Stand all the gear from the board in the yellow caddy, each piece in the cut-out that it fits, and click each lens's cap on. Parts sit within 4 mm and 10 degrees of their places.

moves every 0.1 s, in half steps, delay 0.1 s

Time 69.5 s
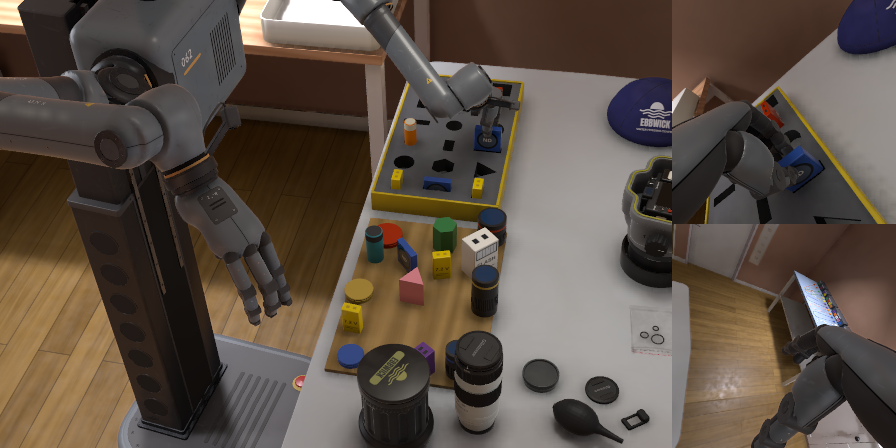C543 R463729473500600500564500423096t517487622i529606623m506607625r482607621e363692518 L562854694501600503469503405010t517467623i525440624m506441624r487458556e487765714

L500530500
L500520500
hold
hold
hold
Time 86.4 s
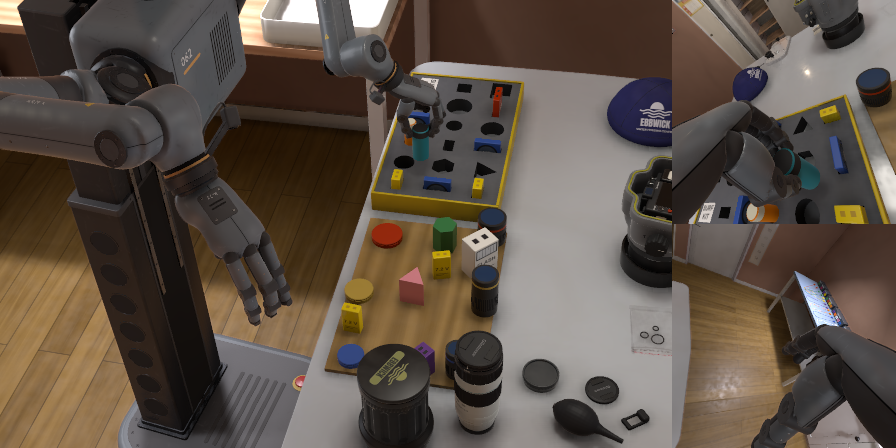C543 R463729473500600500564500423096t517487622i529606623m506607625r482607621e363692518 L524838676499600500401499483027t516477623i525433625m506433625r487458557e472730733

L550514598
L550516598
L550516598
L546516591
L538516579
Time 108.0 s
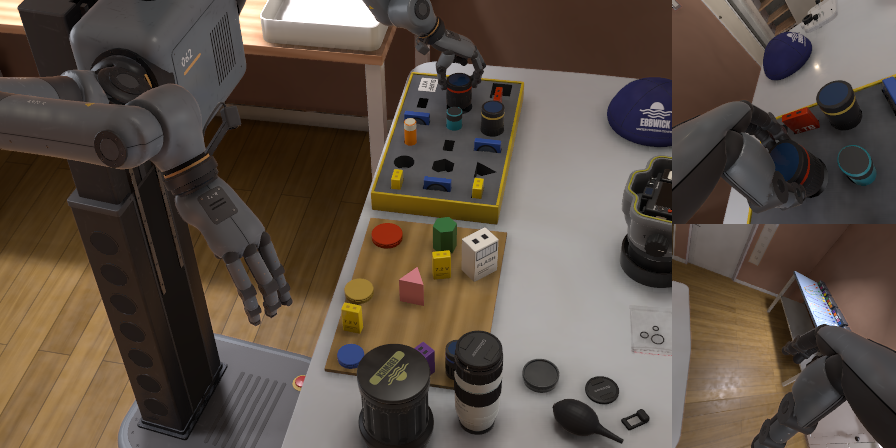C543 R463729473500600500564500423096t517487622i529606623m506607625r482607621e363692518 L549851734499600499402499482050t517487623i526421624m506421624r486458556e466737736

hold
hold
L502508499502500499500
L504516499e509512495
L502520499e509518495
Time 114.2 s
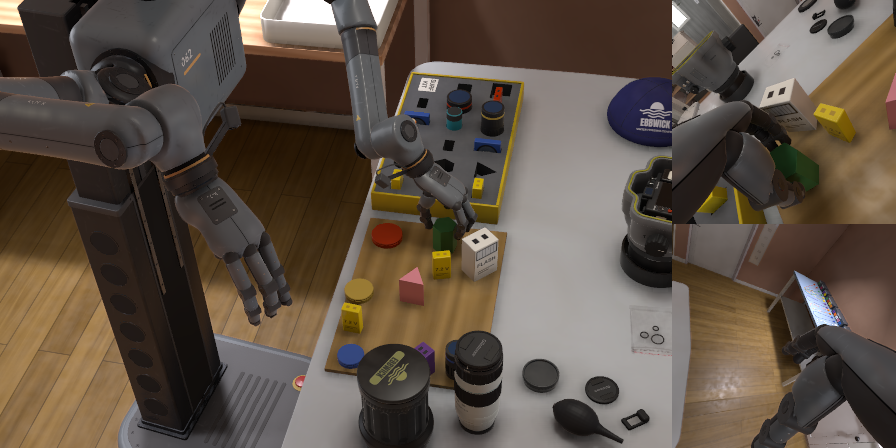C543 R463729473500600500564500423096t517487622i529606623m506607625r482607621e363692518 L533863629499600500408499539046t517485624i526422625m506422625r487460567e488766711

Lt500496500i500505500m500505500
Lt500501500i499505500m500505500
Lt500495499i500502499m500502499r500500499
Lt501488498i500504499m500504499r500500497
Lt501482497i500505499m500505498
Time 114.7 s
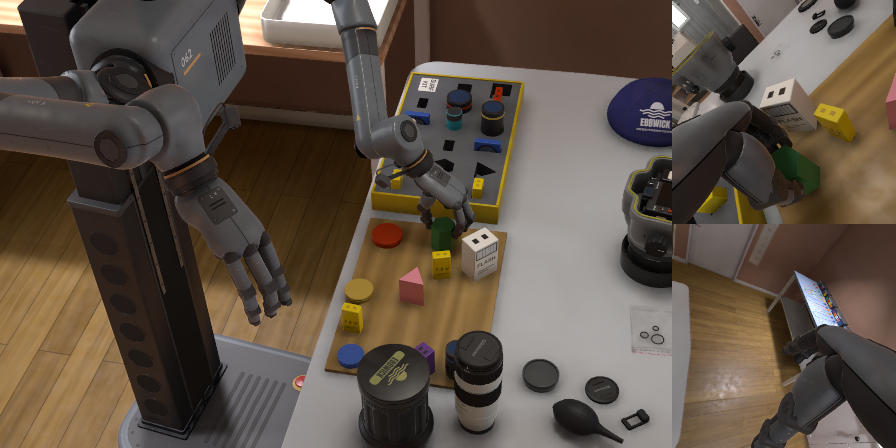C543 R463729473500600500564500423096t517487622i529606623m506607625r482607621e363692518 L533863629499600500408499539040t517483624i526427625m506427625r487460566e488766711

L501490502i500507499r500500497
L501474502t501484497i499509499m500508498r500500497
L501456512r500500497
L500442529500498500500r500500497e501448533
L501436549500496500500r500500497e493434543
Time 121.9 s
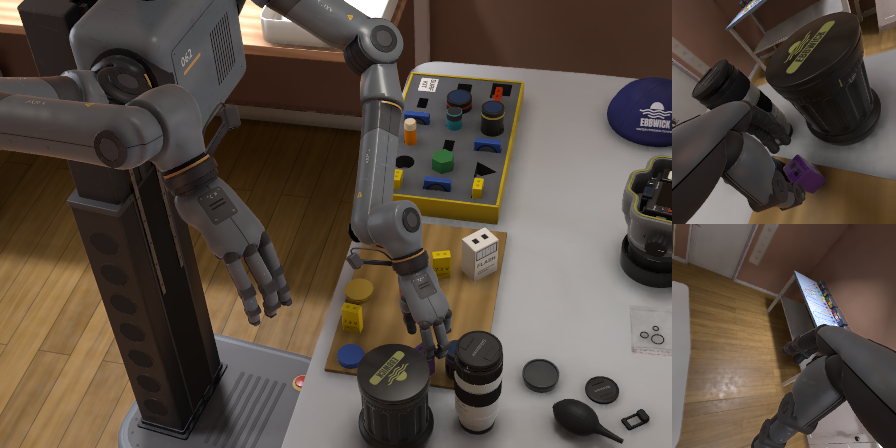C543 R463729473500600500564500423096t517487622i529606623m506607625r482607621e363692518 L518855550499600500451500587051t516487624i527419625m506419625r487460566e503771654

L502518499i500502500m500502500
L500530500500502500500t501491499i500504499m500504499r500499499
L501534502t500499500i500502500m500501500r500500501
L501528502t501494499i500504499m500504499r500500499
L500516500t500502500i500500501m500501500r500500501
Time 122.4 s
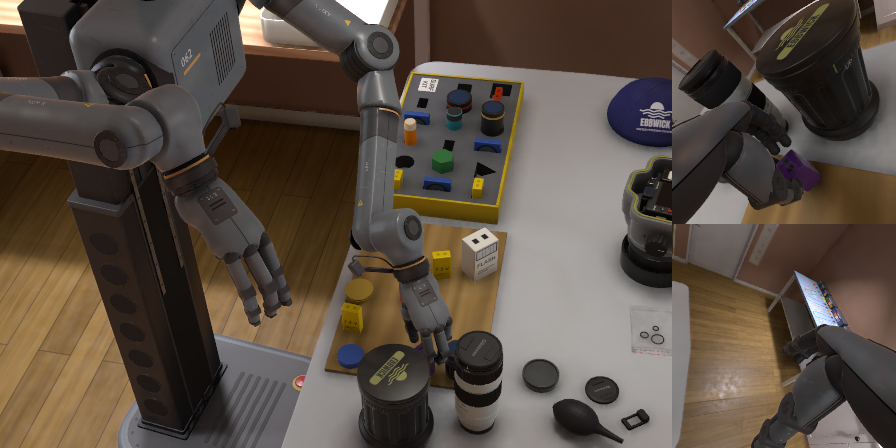C543 R463729473500600500564500423096t517487622i529606623m506607625r482607621e363692518 L518861550499600500452499588042t517481623i526423625m506423624r487460566e501773652

Li500499500e502498493
L500502500i500499500m500499500
hold
hold
Lt500498500i500503500m500502500
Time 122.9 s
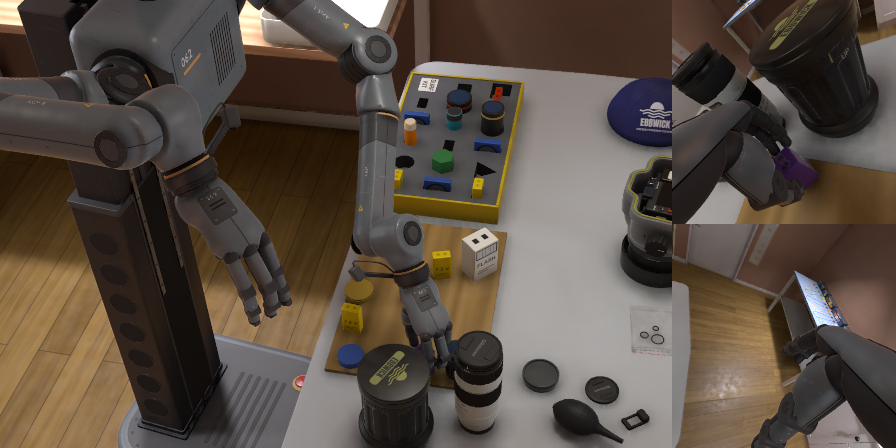C543 R463729473500600500564500423096t517487622i529606623m506607625r482607621e363692518 L518863549499600500452500588043t517483623i526424625m506424624r487460567e500774651

Lt500496500i500505500m500504500
Lt500496500
Lt500496500i500505500m500504500
Lt500497500i500505500m500504500
Lt500497500m500504500
Lt500497500i500505500m500504500
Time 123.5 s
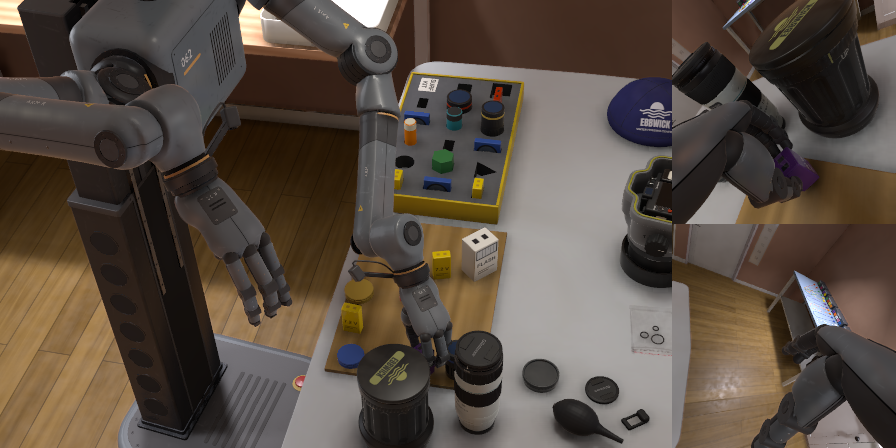C543 R463729473500600500564500423096t517487622i529606623m506607625r482607621e363692518 L518863549499600500452500588032t517478623i526430625m506429624r487460567e500774651

Lt500502500i500499500m500504500
Lt500502500m500504500
Lm500504500
Lm500504500
Lt500497500i500502500m500501500
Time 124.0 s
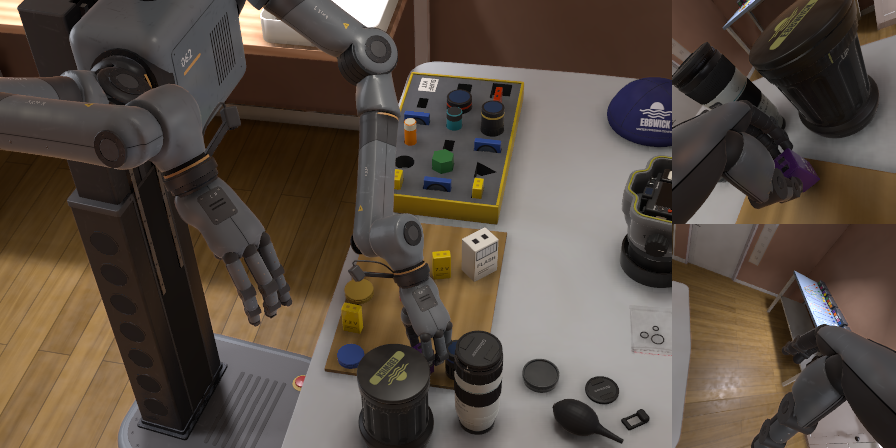C543 R463729473500600500564500423096t517487622i529606623m506607625r482607621e363692518 L518863549499600500452500588031t517480623i526430625m506435624r487460567e500774651

Lt501490499i500505499m500502499r500500498
Lt501484497i499507498m500504498r500500497
L500496500t501484496i499507498m500507497
L501480502t501485497i499508499m500509497r500500497
L503460510r500500497
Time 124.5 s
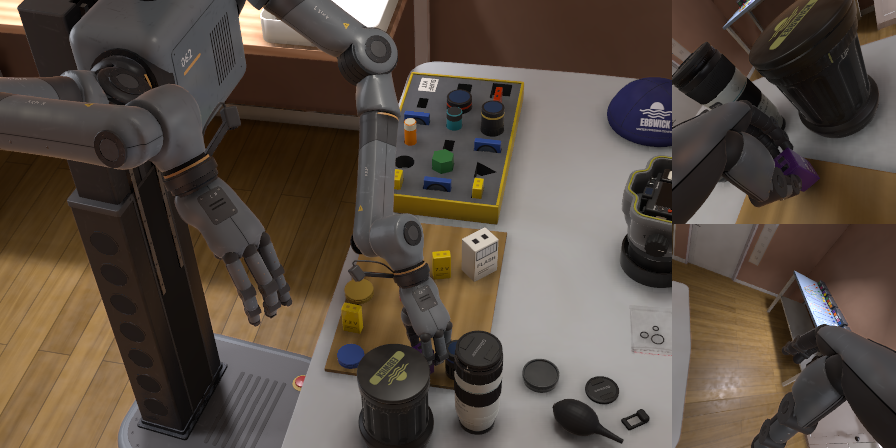C543 R463729473500600500564500423096t517487622i529606623m506607625r482607621e363692518 L518863550499600500452500588027t517477623i525432624m506435624r487460564e500774651

L507448533500496500500i499508498
L510444559500494500500r500500497
L514446583501492502500
L516452595501490502500e519464594
L517456601500488500500t501484496i500506498r500499497e512460598
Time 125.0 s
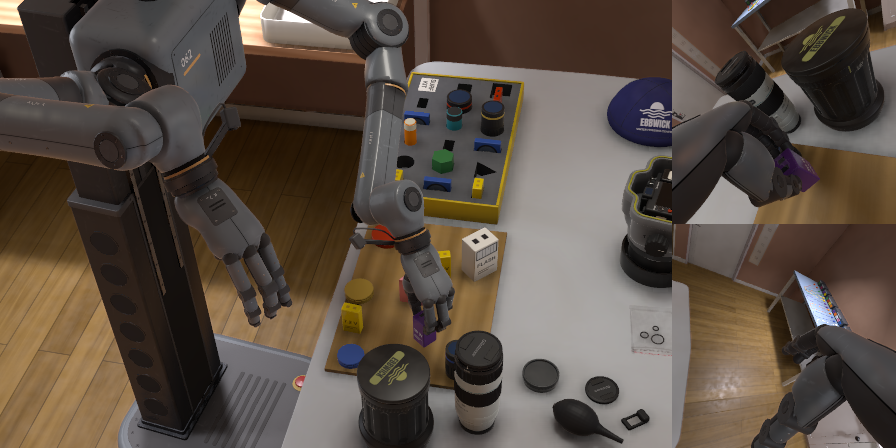C543 R462729473500600500564500423096t517487622i529606623m506607625r482607621e363692518 L520850561499600500448500586026t517477624i525434624m506436624r487460560e506768666

L518458603502488499500
L518468605502488501500
L517480607501486502500
L517492609500486500500r500498499e475470590
L520496611500488500500e471464585
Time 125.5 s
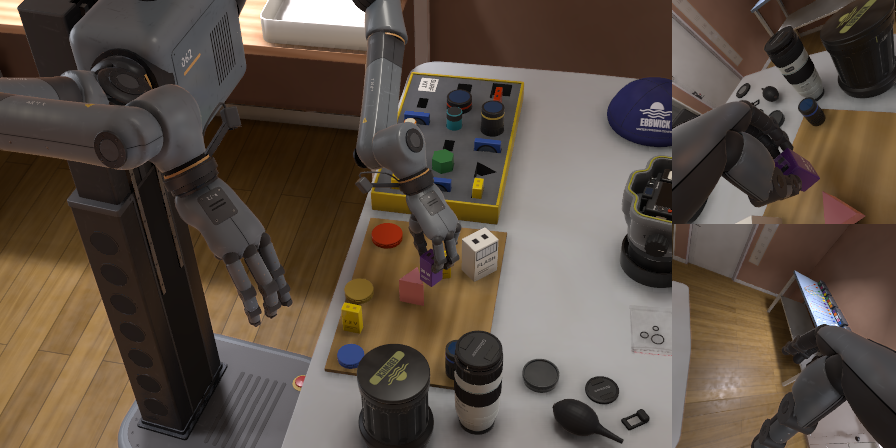C543 R463729473500600500564500423096t517487622i529606623m506607625r482607621e363692518 L525840589499600500439500579026t517477623i525433624m506436624r487459557e506758692

L520498611501488502500e468460579
L519498609502486501500
L517498609502486499500
L517496609500488500500
L519496609500488500500
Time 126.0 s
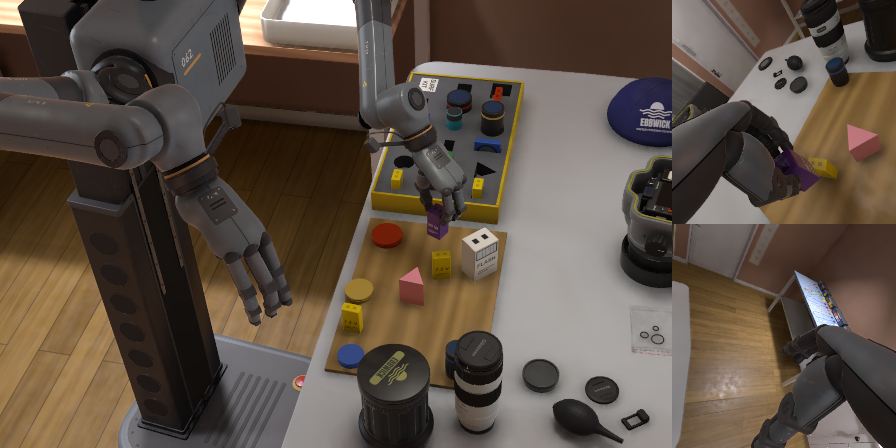C543 R463729473500600500564500423096t517487622i529606623m506607625r482607621e363692518 L530840618499600500429499571026t517477623i525433624m506436625r486457556e496749713

L519496609500486500500
L519498609500486500500
L519498609500488500500e460450536
L519498609500488500500
L519498609501486502500
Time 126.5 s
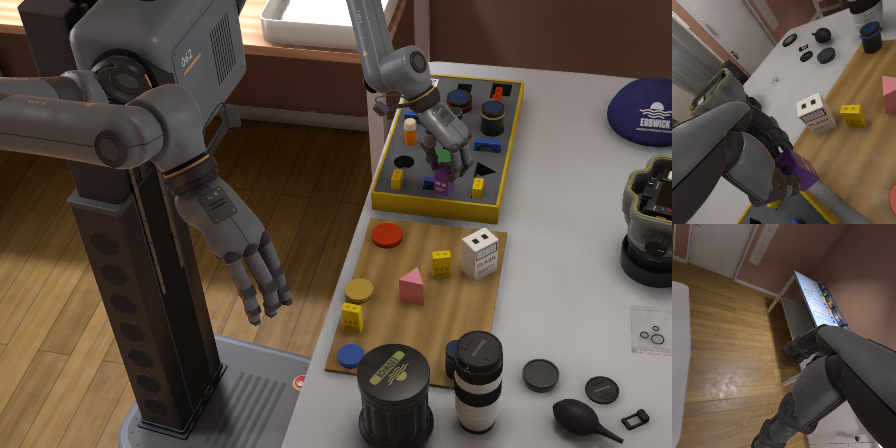C543 R463729473500600500564500423096t517487622i529606623m506607625r482607621e363692518 L535839648499600499421500562026t517477623i525433624m506436625r486457556e483736727

L519498609502486501500
L519496609502486499500
L517496609500486500500
L519498607500488500500
L518498605500488500500
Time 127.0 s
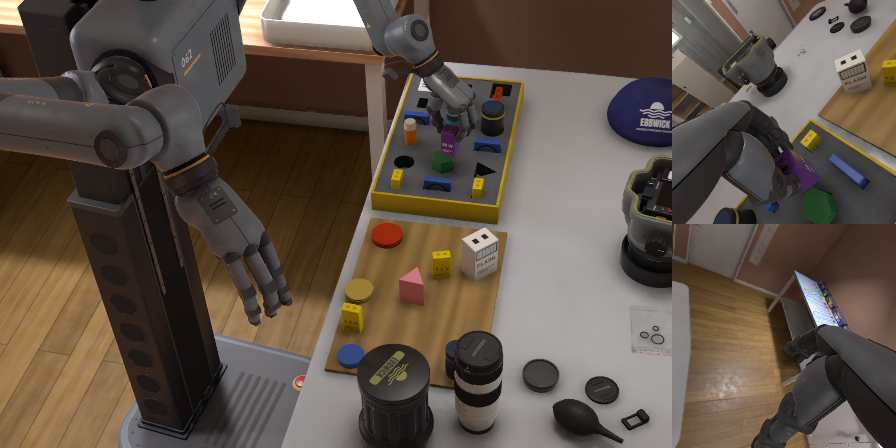C543 R463729473500600500564500423096t517487622i529606623m506607625r482607621e363692518 L540838677499600500414499551026t517477623i525433624m506436625r486457556e473728733

L518498603500488500500
L518496603500488500500
L519496607500486500500
L519496609500486500500
L520496611500486500500
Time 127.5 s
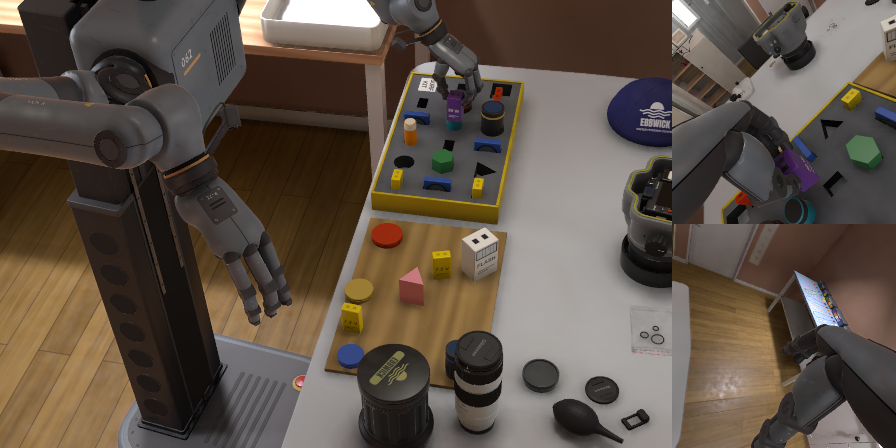C543 R462729473500600500564500423096t517487622i529606623m506607625r482607621e363692518 L545837705499600500409499541026t517477623i525433624m506436625r486457556e462730737

L519500609500486500500e483526505
L519504609502486499500
L519514607502488499500
L520522604501488498500
L516536591500490500500
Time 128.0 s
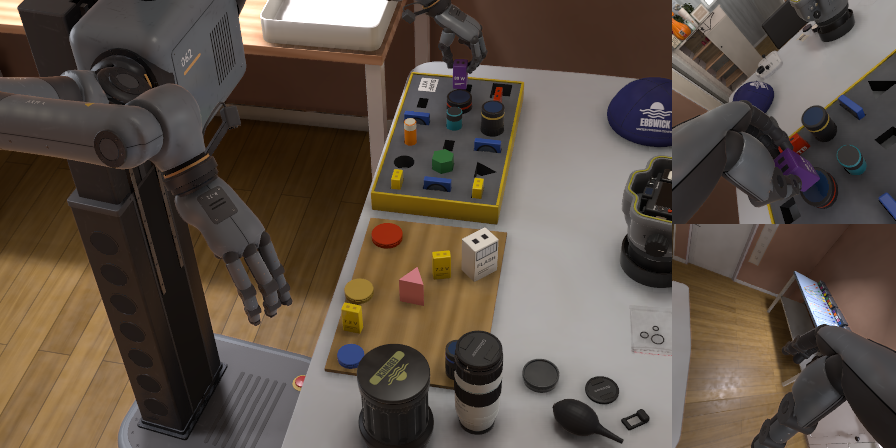C543 R462729473500600500564500423096t517487622i529606623m506607625r482607621e363692518 L550838735499600500405499530026t517477623i525433624m506436625r486457556e459738738

L512548574500492500500
L508550545502494499500
L503544520
L502524506
hold
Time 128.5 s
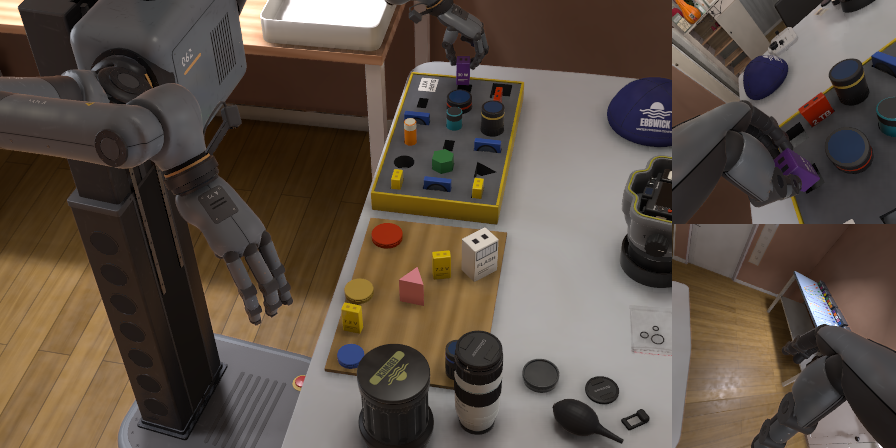C543 R463729473500600500564500423096t517487622i529606623m506607625r482607621e363692518 L553850751499600499403499524026t517477623i525433624m506436625r486457556e463754733

hold
hold
L502504499502514499500
L504510499501526498500
L503512497
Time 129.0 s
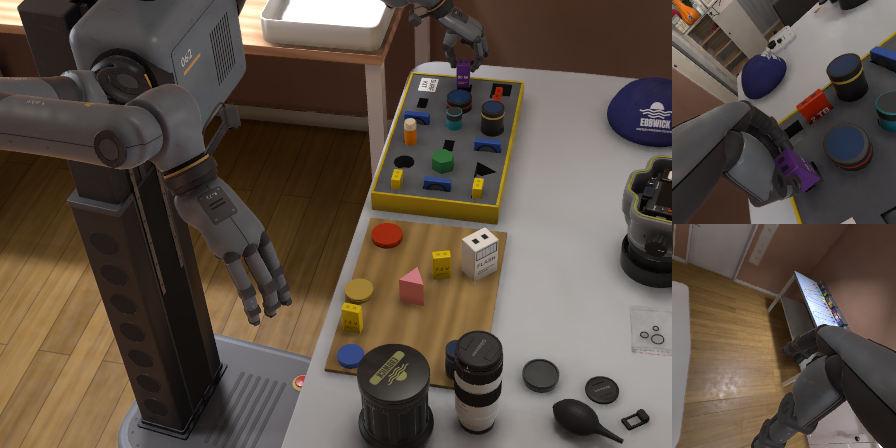C543 R462729473500600500564500423096t517487622i529606623m506607625r482607621e363692518 L553851751499600500404499527026t517477623i525433624m506436625r486457556e463756732

L502510499500506500500
L500512500
L498518501
L500526500
L499530498
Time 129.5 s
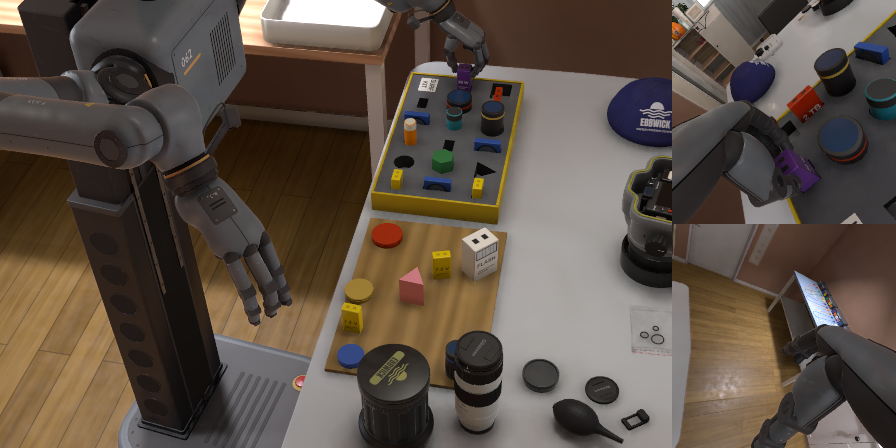C543 R462729473500600500564500423096t517487622i529606623m506607625r482607621e363692518 L554855751500600500406500535026t517477623i525433624m506436625r486457556e466761729

L501520498
L500506500
hold
hold
hold
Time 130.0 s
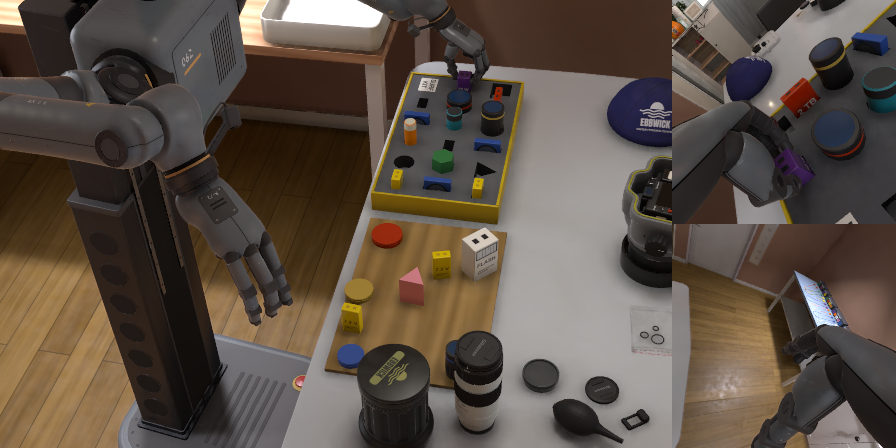C543 R463729473500600500564500423096t517487622i529606623m506607625r482607621e363692518 L554859751500600500406500535026t517477623i525433624m506436625r486457556e468765726

L500512500t501488497i500504499m500507497
L500524500t500496499i500501500m500502499
L500518500t500501500i500499500m500499500
Lt500501500i500499500m500499500
Lt500502500i500498500m500498500
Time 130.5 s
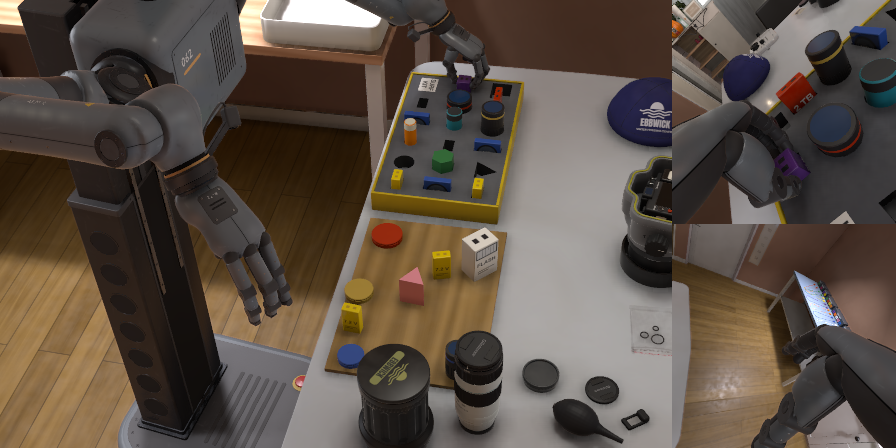C543 R463729473500600500564500423096t517487622i529606623m506607625r482607621e363692518 L554862751500600500406500535028t517478623i525432624m506435625r486457556e470768724

Lt500502500i500497500m500498500
L500496500t500505500i501494500m500493500r500501502
L500490500t500509500i501489500m500486500r500502505
L500476500i501490500m500487500r500503506
L498460494r500502507
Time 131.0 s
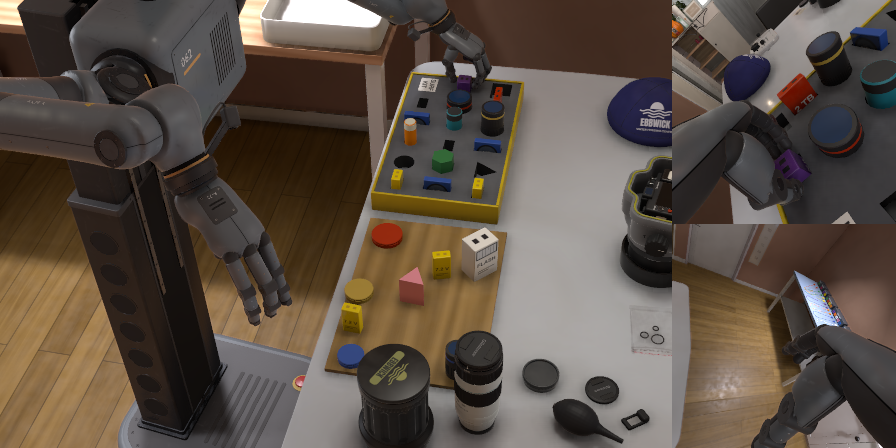C543 R463729473500600500564500423096t517487622i529606623m506607625r482607621e363692518 L554861751500600501406500535041t516483623i526426624m506427625r487458558e469767725

L497448474r500501505
L495442450r500500504
L492446424
L491456405
L490466395
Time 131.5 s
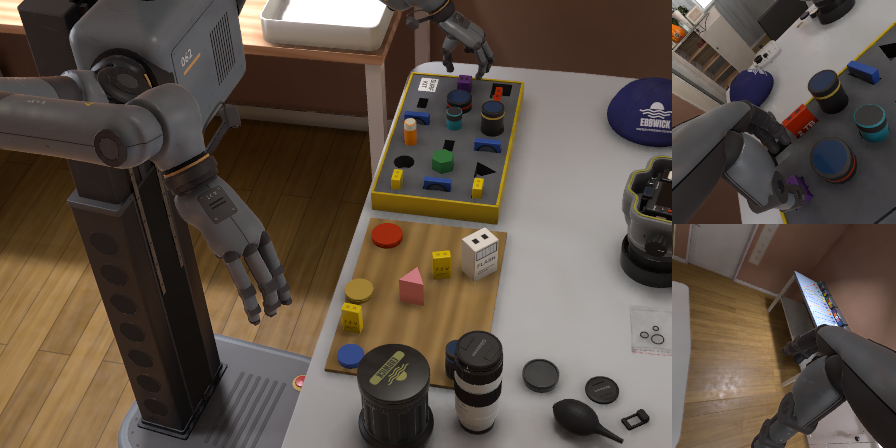C543 R462729473500600500564500423096t517487622i529606623m506607625r482607621e363692518 L553848741500600501406499535053t516489623i527419624m506419625r487460566e461751735

L490472393
L488484394
L489496391
L491502391
L491504391
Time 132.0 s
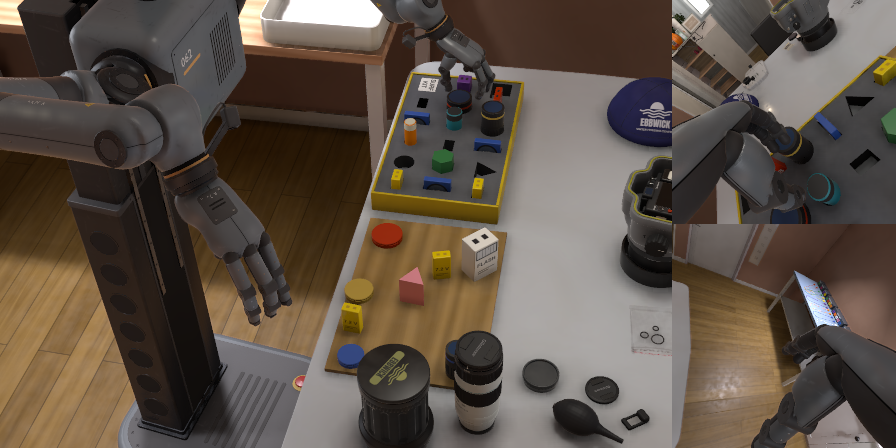C543 R462729473500600500564500423096t517487622i529606623m506607625r482607621e363692518 L550843713500600501406500535054t516489623i527419624m506419625r487460566e463737737

L489504391
L490502393
L488504395
L488504394
L488504394
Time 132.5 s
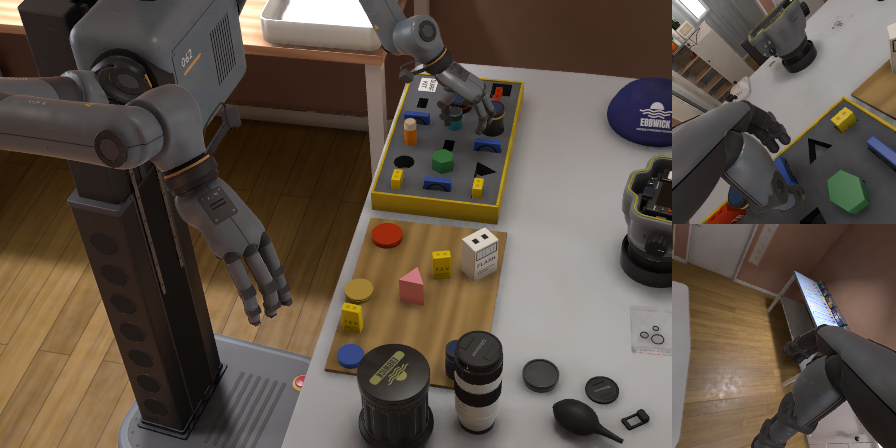C543 R463729473500600500564500423096t517487622i529606623m506607625r482607621e363692518 L547843684500600501406500535054t516489623i527419624m506419625r487460566e475733732

L488504394
L488504394e538532473
L490504393
L491504391
L487504392
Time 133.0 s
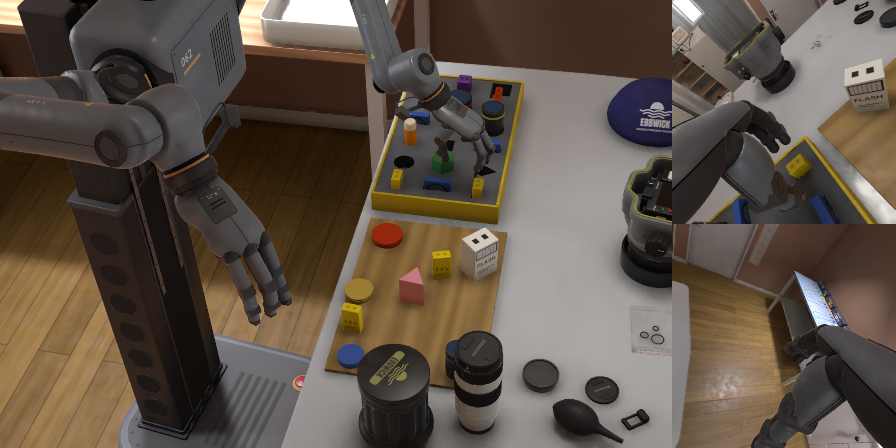C543 R463729473500600500564500423096t517487622i529606623m506607625r482607621e363692518 L544845655500600501406500535054t516489623i527419624m506419625r487460566e485741725

L490502393
L490502393498500501500e539546446
L490504393e539546438
L490504393e535546432
L488504394e531546430
